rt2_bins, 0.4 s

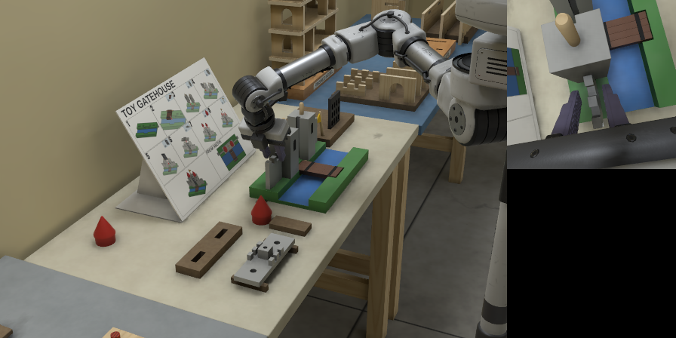R 742 -1 110, 9 -48 -87, -98 -19 0, 30. Base. Camera -174 1211 839, 56 -69 -45, -79 -62 -4

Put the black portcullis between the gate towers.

0 133 100 191 134 129 130 184 128 128 128
